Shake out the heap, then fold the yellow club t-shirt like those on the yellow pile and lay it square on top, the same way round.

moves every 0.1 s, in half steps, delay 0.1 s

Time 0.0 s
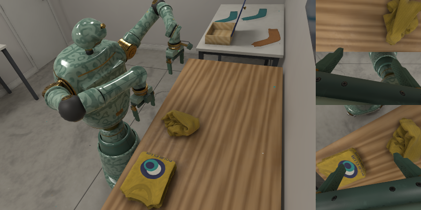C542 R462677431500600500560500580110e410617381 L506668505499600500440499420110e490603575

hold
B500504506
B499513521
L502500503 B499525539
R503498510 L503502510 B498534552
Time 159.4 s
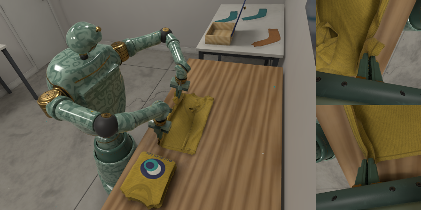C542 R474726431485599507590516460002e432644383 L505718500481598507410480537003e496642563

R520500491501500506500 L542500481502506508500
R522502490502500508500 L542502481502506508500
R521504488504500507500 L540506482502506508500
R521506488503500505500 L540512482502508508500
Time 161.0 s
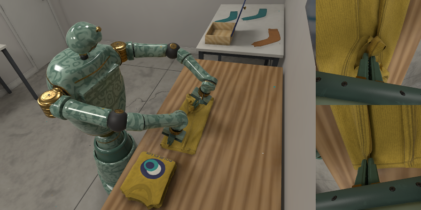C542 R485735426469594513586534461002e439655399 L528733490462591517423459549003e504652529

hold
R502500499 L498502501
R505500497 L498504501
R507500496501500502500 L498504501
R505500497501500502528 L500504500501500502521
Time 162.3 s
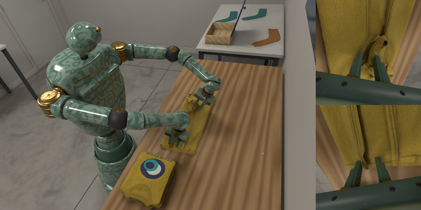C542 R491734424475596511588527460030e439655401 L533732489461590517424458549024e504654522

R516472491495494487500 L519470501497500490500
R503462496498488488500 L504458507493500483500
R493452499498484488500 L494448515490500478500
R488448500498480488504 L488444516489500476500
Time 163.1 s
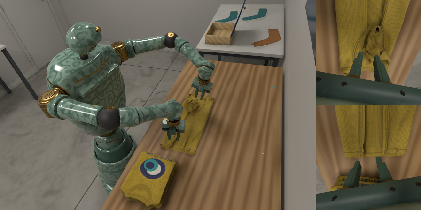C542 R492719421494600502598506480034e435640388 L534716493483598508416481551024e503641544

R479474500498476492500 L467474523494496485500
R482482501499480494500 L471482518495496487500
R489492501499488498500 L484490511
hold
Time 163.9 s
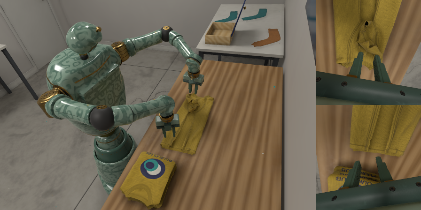C542 R488713421500600500600500500034e432634383 L528710498495600502413495549024e497638560

L493500499500514500505
L489500497497522499500e497492504
L486500496497528499507
L484502495500534500500
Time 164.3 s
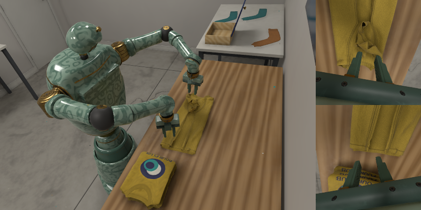C542 R488713421500600500600500500034e432633383 L526711498495600502418495557029e497638560

L484504495500536500503
L484506495498536501500
L484506495497536499504
L482508496497536499500
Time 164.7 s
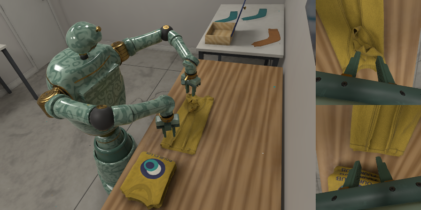C542 R488713421500600500600500500034e432633383 L523712497496600502435496576036e497637560

L483510498498536501504
L485512497500536500500
L485512494499536498504
L484512495497536499500
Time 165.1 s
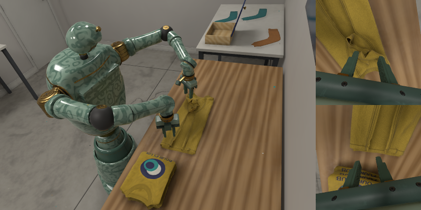C542 R488713421500600500600500500034e432633383 L519714496497600502461497592048e497638560

L483514498498536501500
L485516497498536501500
L484520495498536501500
L482530496500536500500
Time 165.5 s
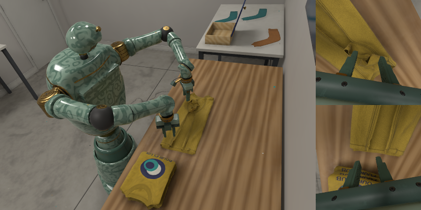C542 R488713421500600500600500500034e432633383 L517717495497600501484498599048e497639560

L482540496500536500500e506508490
L489548497498534501500e507512487
L496552497498530505500e507518484
L506544499499520507500e509518479
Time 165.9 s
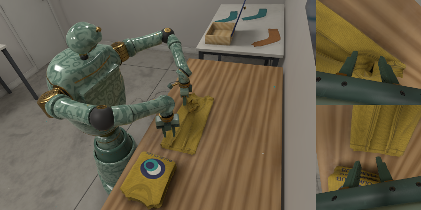C542 R488713421500600500600500500034e432634383 L513727494496600502513499599048e499642557

L514532497499512507500
L522514495499506507500
L527502494501502506500
L531498494501500506500
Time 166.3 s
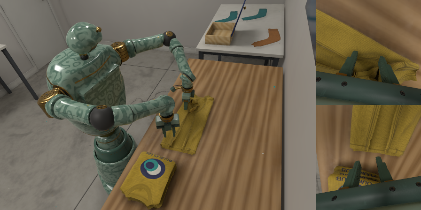C542 R488713421500600500600500500034e432634383 L517733493490599502521500598048e500644552

L533500493501502506500
L533500493501502506500
L535500492501500506500
L535500492500500504500
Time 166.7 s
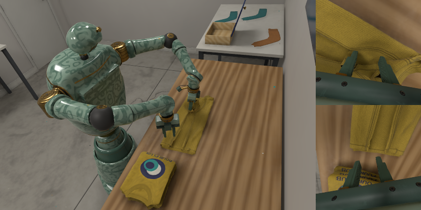C542 R488713421500600500600500500034e432634383 L524733492485599503522500597048e502645546

L535500492
L535500492501500502500
L536502494
L537502493
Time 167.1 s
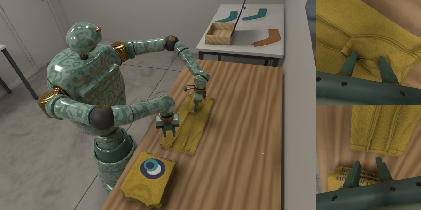C542 R488713421500600500600500500034e432634383 L532733490482598504522500597048e503647540

L537502493
L537502493
L535500492
L534498490
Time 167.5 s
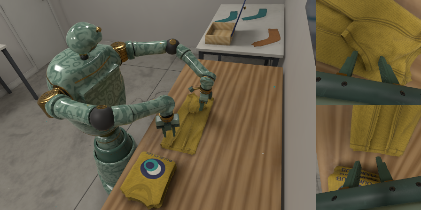C542 R488713421500600500600500500034e432634383 L540734488482598504522500597048e504649533

L533492489
L525484491
L515474494501502497500
L507466496498504492500
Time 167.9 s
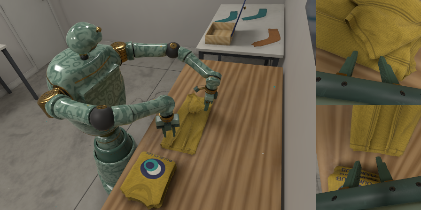C542 R488713421500600500600500500034e432634383 L546732486482598504522500597048e504650528

L503458496498508488500
L499452494496512484500
L495448487496514481500
L488450479494514481500
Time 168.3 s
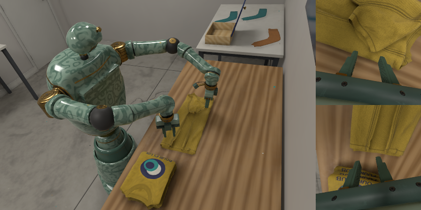C542 R488713421500600500600500500034e432634383 L547724485490599503528500596048e504644532

L484454472493516483500
L481462470494514485500
L480472472496512489500
L486484483496506493500
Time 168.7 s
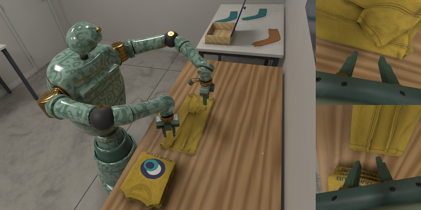C542 R488713421500600500600500500034e432634383 L544715480503600499538500592048e504637538

L494494494
hold
hold
R497500499499496498500 L496500493
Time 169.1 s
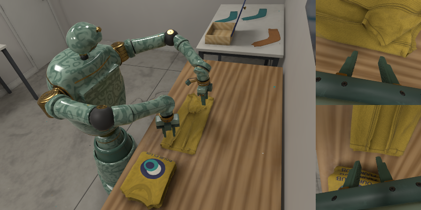C542 R488713421500600500600500500034e432634383 L542713478506600497540500591048e503636539

R494500501499488498500 L490500483
R491500500498480497500 L485500469
R488500500498476497504 L479500459501502497500
R488502500498472497500 L477500451
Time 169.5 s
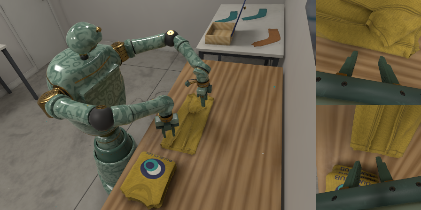C542 R487713422501600499600499508034e431633382 L541713474506600497540500591048e504637537

R489504501497470495500 L475502447
R488506502497468495500 L475504447
R488508502497468495500 L473504444499500498500e501500456
R488508500498470497500 L471504440e499498453
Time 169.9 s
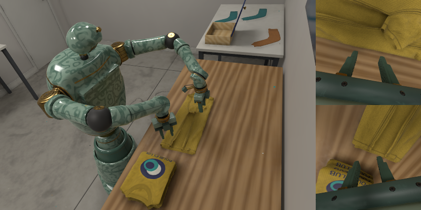C542 R485714422505600498595495530038e430632380 L536714463508600497541499591048e504637529

R489508501498470497504 L471506440
R489510501497468495500 L473508439499500498500
R492510502497468495500 L473506439501500497496
R489510501497470495500 L470506439
